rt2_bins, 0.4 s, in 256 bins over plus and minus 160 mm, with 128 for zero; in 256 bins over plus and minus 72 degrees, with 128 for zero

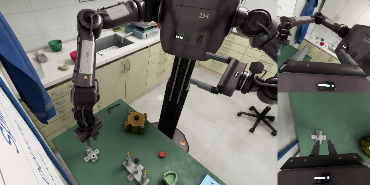R 565 -285 971, 0 0 -100, -96 26 0, 26. L 343 78 1338, -29 -95 -7, -87 23 44, 110. Camera 860 34 1631, -70 -25 -67, -37 93 4

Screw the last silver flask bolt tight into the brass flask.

0 142 115 124 128 128 136 194 128 128 128 128 128 128 0
